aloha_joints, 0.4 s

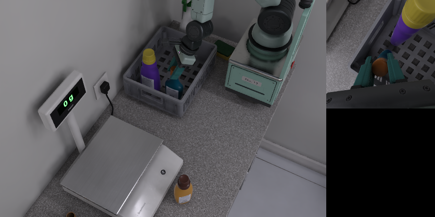R joints -9 32 40 144 -128 24 -57, 273 232 177, 30 28 -91, 68 -73 0, 30. Camera -171 1100 1334, 28 -50 -82, -88 -48 -1
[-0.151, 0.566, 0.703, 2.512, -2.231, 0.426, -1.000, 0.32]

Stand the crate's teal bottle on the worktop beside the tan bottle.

[-0.216, 0.372, 0.615, 2.505, -2.024, 0.240, -1.155, 0.00]
